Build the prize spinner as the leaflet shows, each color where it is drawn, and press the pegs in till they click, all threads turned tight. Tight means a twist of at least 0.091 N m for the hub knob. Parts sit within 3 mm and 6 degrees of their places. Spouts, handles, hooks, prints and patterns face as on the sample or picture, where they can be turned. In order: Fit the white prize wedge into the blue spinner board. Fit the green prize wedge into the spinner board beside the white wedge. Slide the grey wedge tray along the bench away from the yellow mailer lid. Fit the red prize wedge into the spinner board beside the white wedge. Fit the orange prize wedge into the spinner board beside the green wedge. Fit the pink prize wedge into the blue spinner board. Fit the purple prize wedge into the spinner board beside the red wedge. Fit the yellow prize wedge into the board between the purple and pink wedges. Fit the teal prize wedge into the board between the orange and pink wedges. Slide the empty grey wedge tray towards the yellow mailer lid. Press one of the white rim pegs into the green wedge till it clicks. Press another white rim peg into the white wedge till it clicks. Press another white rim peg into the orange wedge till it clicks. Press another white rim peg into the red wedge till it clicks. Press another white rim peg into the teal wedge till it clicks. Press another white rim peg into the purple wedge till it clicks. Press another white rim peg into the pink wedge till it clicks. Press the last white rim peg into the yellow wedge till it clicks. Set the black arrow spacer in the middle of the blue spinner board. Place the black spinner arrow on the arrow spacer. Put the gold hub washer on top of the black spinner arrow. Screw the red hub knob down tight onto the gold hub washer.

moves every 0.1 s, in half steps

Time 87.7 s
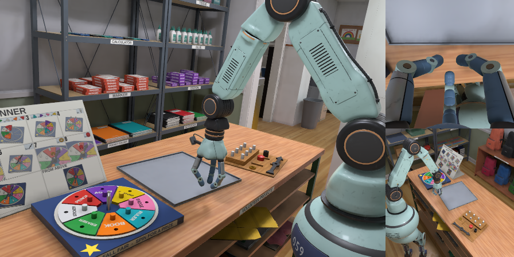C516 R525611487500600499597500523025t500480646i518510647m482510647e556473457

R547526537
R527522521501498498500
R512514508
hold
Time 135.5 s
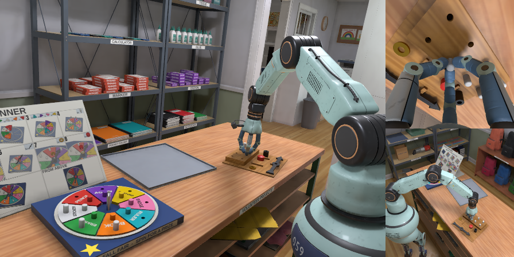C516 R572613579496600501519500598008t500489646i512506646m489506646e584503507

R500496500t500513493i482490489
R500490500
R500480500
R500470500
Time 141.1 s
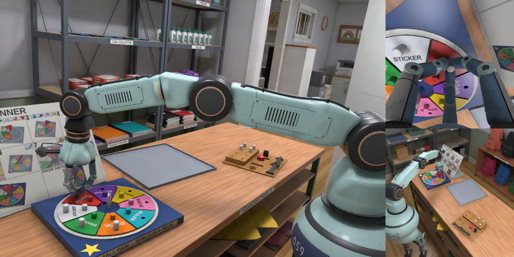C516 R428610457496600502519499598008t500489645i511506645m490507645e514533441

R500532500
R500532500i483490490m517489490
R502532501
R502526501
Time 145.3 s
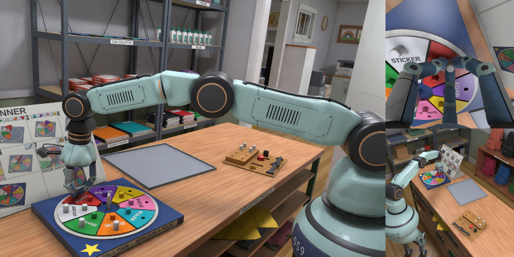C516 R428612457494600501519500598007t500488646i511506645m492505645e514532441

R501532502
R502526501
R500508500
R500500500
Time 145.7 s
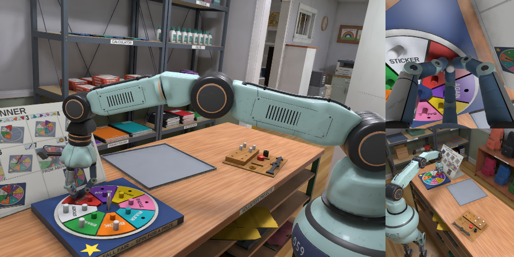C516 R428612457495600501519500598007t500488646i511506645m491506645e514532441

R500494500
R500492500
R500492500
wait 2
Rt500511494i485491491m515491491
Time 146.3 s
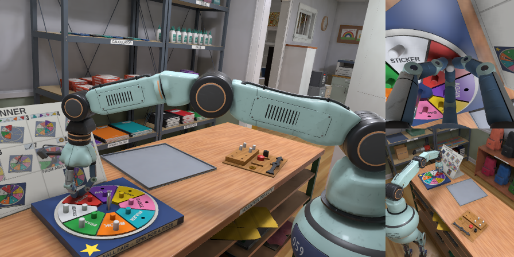C516 R428612457495600501519500598007t500488646i511507646m491506646e514531441

Rt500499500i500499500m501500500
R499494502t500498500i502501500m498501500
Rt500496500i503502500m497502500
Rt500494500i505503500m494503499
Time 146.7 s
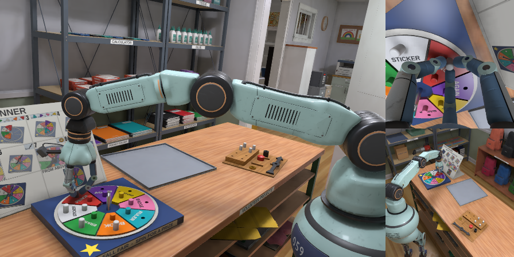C516 R428611457495600501519500598014t500485646i513508646m488508647e514531441

Rt500493500i505503500m494503499
Rt500496500m495502500
hold
R502496501
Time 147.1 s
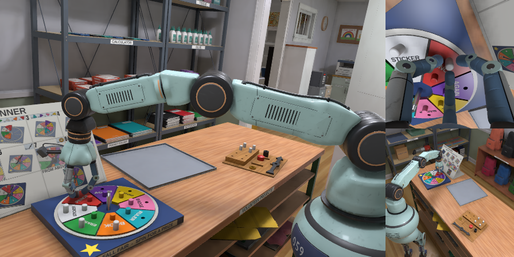C516 R428611457495600501519500598024t500479646i517510646m483510646e514531441

R503486503
R513476512
R529468528
R548466548
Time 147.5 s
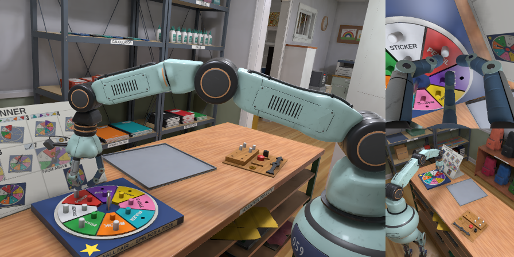C516 R432605461495600501519500598025t500479646i518510646m482510646e516523442

R564474565
R574484574
R577490577
R577492577499500498500
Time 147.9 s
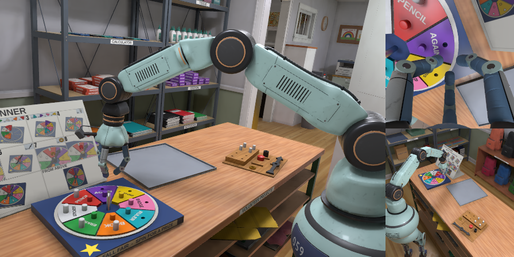C516 R448602477495600501519500598025t500479646i518510646m482510646e525505449

R577492577
R576492579
R578492580
R579492578501500498500
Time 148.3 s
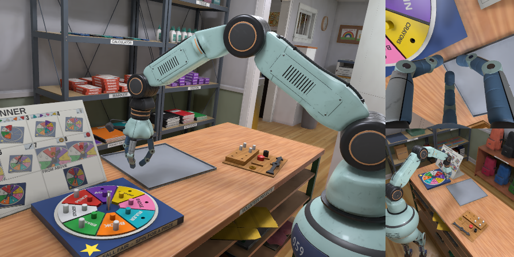C516 R465601494495600500519501598025t500479646i518510646m482510646e533496457

R577492577
R577492577
R577494577501500498500
R578494580
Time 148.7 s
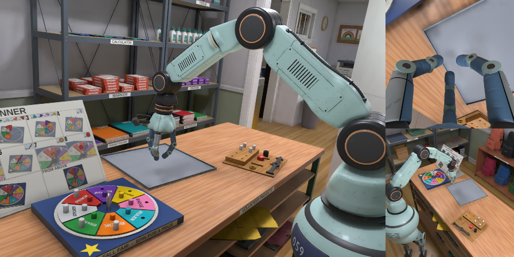C516 R482599511496600500519500598025t500479646i518510646m482510646e541490465

R576494579501500498500
R576496579
R579498578501500498500
R579498578
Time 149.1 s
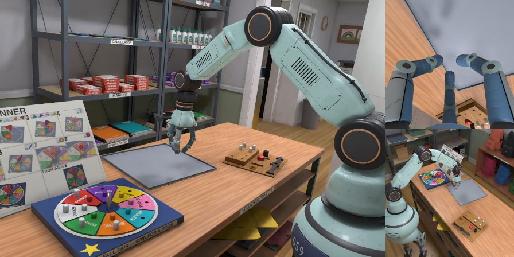C516 R499598528497600500519500598025t500479646i518510646m482510646e549488473

R579500578501500498500
R578502580
R578502580501500498500
R577502577
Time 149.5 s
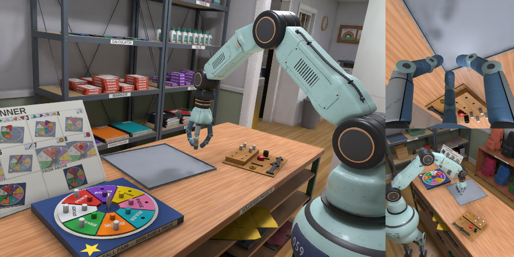C516 R516598545497600500519500598025t500479646i518510646m482510646e557489482

R578504576501500498500
R577504577
R576504579501500498500
R577506577
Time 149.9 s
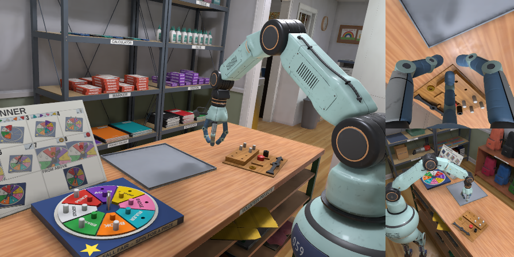C516 R533599562498600500519501598025t500479646i518510646m482510646e564494492

R578508576501500498500
R577510577
R576510579
R577510577501500498500
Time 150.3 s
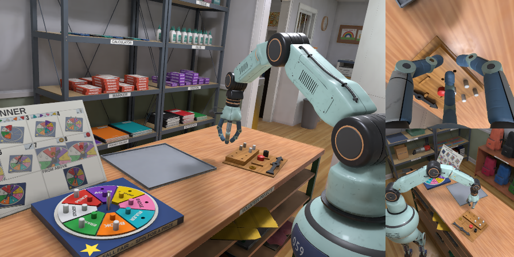C516 R550601579499600500519501598025t500479646i518510646m482510646e573502502

R577512577
R572516572502500499500
R565518563
R547518545
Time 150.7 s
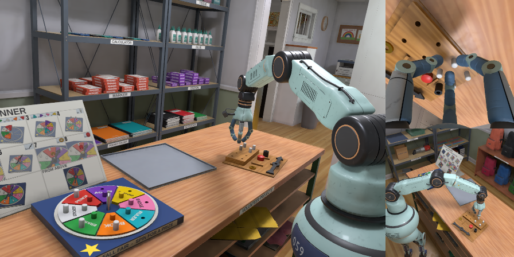C516 R565604594500600500519500598025t500479646i518510646m482510646e581515512

R527518527
R511512514
R503504505
hold
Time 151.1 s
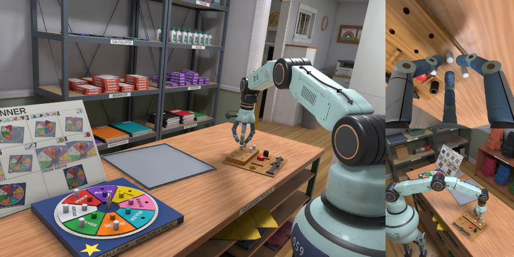C516 R568607596500600500519500598025t500479646i518510646m482510646e583520514

hold
R500504500
R500508500
R500514500
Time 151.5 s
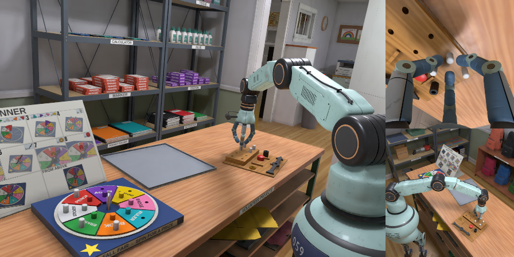C516 R568608596500600500519500598025t500479646i518510646m482510646e583520514

R500518500
R500520500
R500520500t500504500i497498500m504498500
R500516500
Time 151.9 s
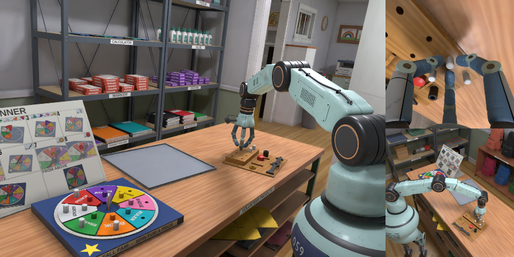C516 R568612596500600500519500598022t500481646i517510646m484509646e583523515

R500510500t500504500i497498500m504498500
Rt500504500i496498500m504498500
Rt500504500m504498500
Rt500504500i496498500m504498500
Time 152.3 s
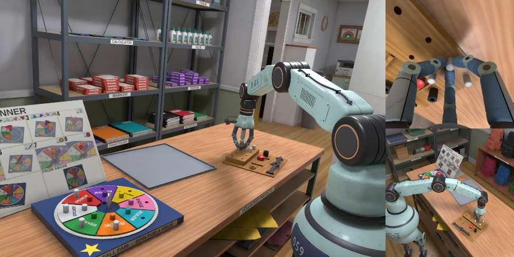C516 R568613596500600500519500598013t500486646i513508646m488507647e583523515

Rt500504500i496498500m504497500
Rt500502499i497498498m503498498
Rt500507496i490494494m510494493
Rt500513492i484490489m517490488
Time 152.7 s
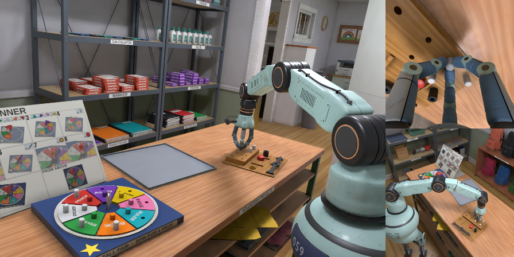C516 R568613596500600500519500598009t500487646i512506646m490506646e583523515

Rt500514492i482490488m518490488
R500496500m517490489
R500490500i483491489
R500480500
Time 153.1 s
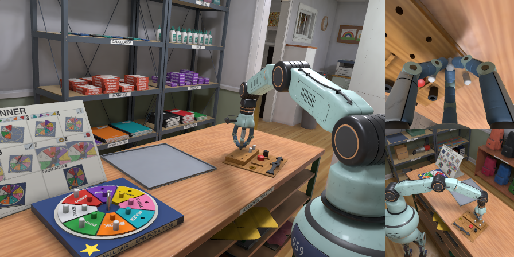C516 R568611596500600500519500598008t500488645i512506645m490506645e583523515

R500470500
R496462493
R488462478
R474468455
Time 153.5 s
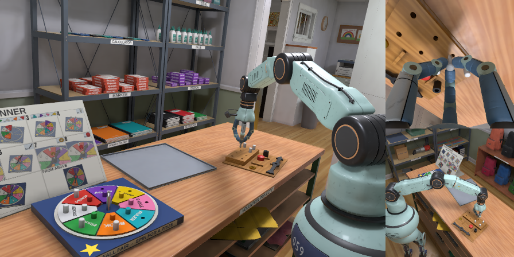C516 R566604593500600501519499598008t500488645i512506645m490506645e583516512

R461474430
R453480415498498499500
R449482407
R446484402
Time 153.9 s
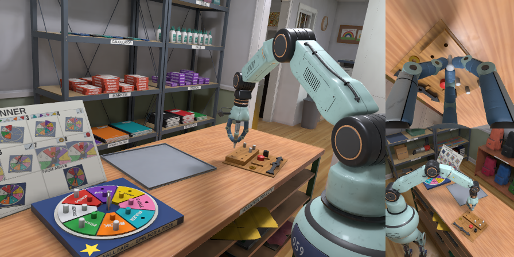C516 R555600574500600501518499598008t500488645i512506645m490506645e577498502

R445486404500498500500i482492489m516489489
R445488404
R446490402
R447490405498498499500
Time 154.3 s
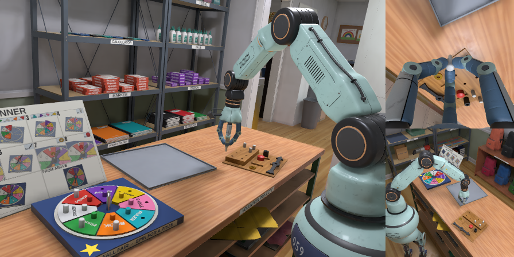C516 R544597553500600501517499599008t500488645i511506645m490506645e571486489

R446490402
R447492405
R445494404498498501500
R447496405
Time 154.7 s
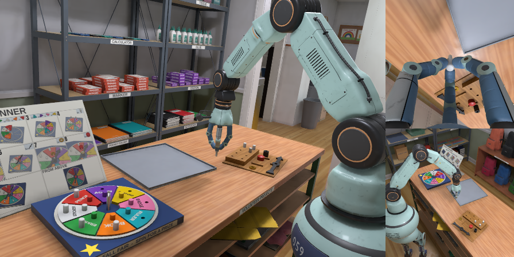C516 R532596532500600501515499599008t500488645i511506645m490506645e566478476

R445498404
R445498404
R445498404498498499500
R448500403
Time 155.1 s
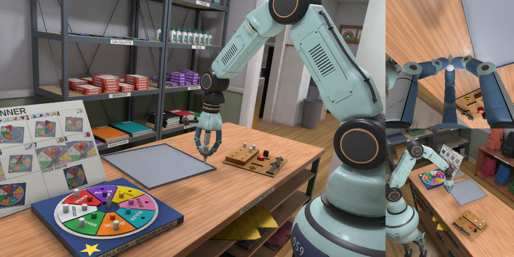C516 R520595511500600501514499599008t500488645i511506645m490506645e561473464

R448502403499498502500
R446502402499498502500
R445502404
R445504404
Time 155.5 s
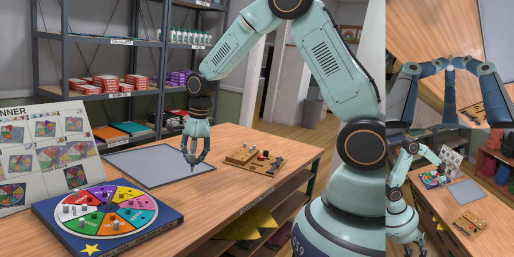C516 R508596490500600501513499599008t500488645i511506645m490506645e557471454

R446506402498498501500
R446508402
R446508402m515489490
R445510404500498500500
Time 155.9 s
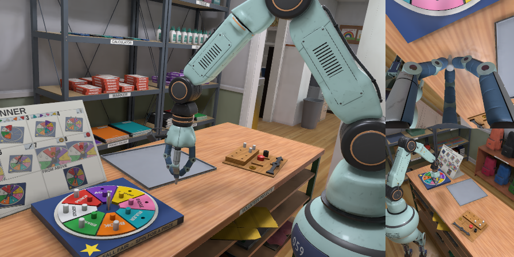C516 R496597469500600501512499599008t500488645i511506645m490506645e552472445

R447510405
R448512403
R446514402498498501500
R450516410
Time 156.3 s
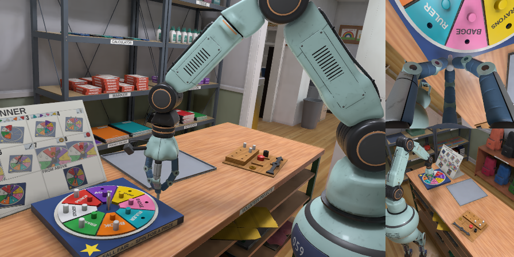C516 R485600448500600501511499599008t500488645i511506645m490506645e545476436

R457520420
R467520442499498502500
R481518467
R491510487
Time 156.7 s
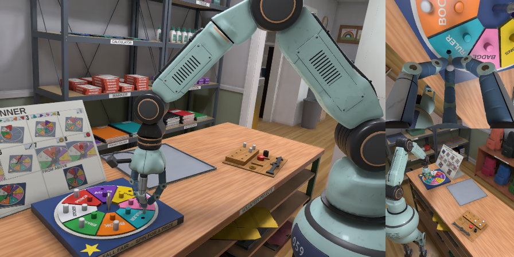C516 R479604437499600501510499600008t500488645i511506645m490506645e540480430

R497504495
hold
hold
hold
R499504502498500499500
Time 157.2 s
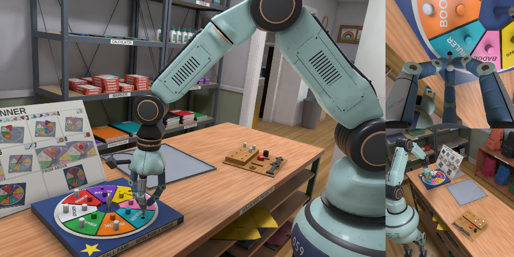C516 R478604437499600500510500600008t500488645i511506645m490506645e540480430

R500508500498500501500
R500514500498500501500
R501516498498500501500
R500518500
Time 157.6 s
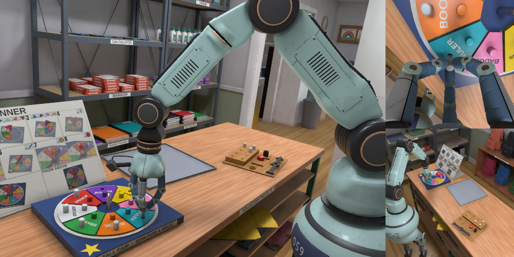C516 R478607437498600498510502599008t500488645i511506645m490506645e538482430

R500518500
R500520500
R501524498
R500528500
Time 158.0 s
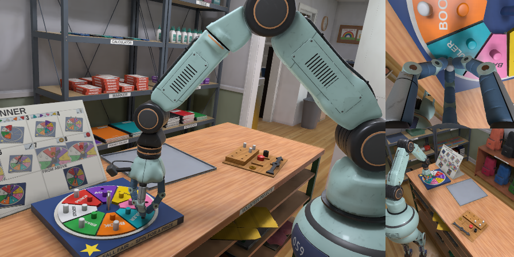C516 R478610437498600498510502599008t500488645i511506645m490506645e537483431

R500528500
R502534501i484490490m517490489
R502538501
R500532500
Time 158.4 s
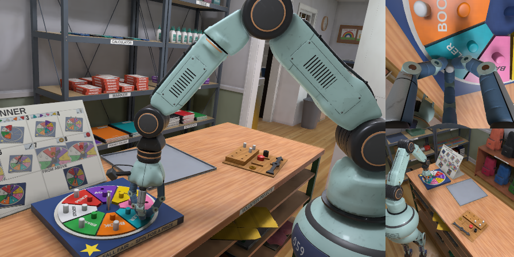C516 R478613437497600498510502599007t500488645i511506644m490505644e536485431

R501524498
R501516498
R501506498
R501498498
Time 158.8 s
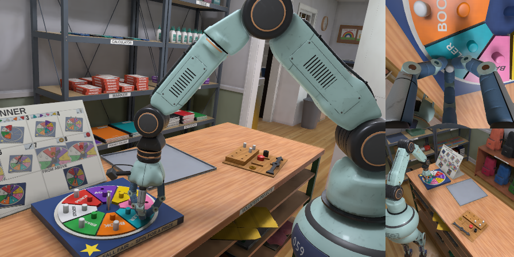C516 R478612437498600498510502599008t500488645i511506644m490505644e536484431

R501494498
R500494500
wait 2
Rt500507496i491495495m509495495
Rt500501500i499500500m501500500
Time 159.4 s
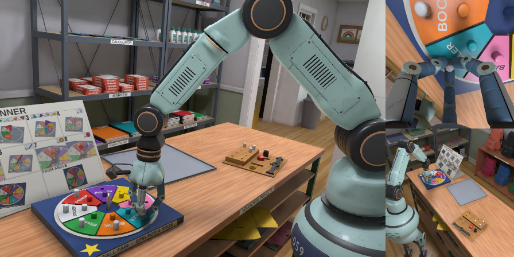C516 R478612437498600498510502599009t500487646i511506645m490506645e536484431

Rt500498500i502501500m498501500
Rt500496500i504502500m497502500
Rt500496499m497502499
hold
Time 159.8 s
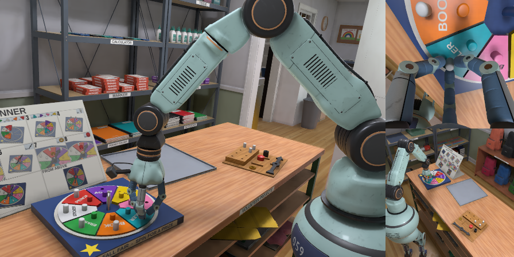C516 R478611437498600498510502599017t500483646i515508645m486507645e536484431

Rt500498500m497502500
Rt500498501i502502501m497502501
R502496501t500498501
R503488503t500498501i502502501
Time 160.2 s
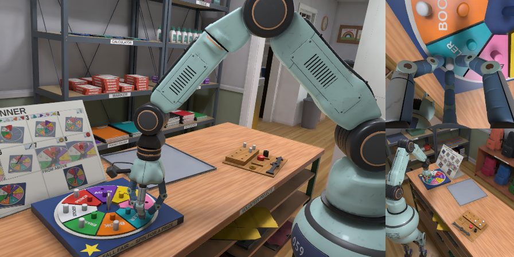C516 R478611437498600498510502599022t500481646i516509646m484509646e537484431

R510476516m499501501
R521466534
R535466557
R548476575500498500500
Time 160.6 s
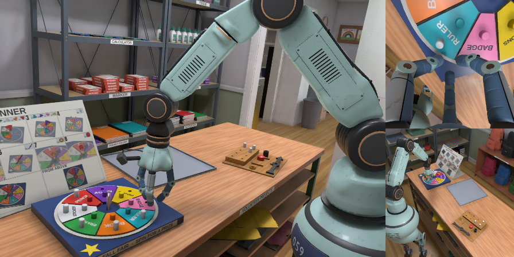C516 R484604446498600498510502600024t500480647i517510646m483510647e542479434

R557484588
R558490593
R558492593502498499500
R560492593
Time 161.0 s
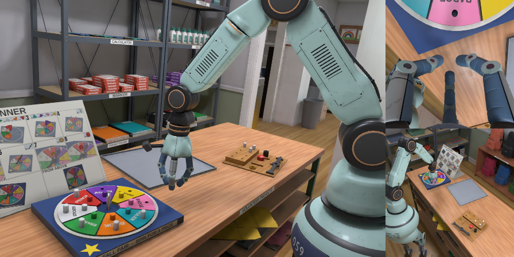C516 R497602466498600498508502600024t500480647i517510646m483510647e549474442

R558490591
R560492593
R560492593501498498500
R558492591
